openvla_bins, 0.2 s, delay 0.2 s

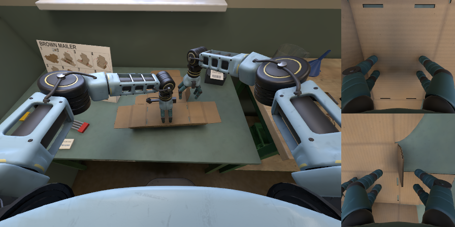R 99 -105 685, -6 60 80, 100 -1 8, 65, tips 19 -39 131, 19 42 131, -19 42 131, -19 -46 131. L -22 -3 671, 0 54 84, -6 -84 54, 84, tips 19 50 131, 19 -50 131, -19 -50 131, -19 50 131. Base. Head 0 57. Camera 579, 0 -54 -84

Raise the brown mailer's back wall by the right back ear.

128 128 128 128 128 128 113 128 130 128 128 126 128 128 126 128 128 130 128 128 128 128 128 128 128 184 128 128 128 128 128 128 128 128 128 128 128 128 128 128 128 128 128
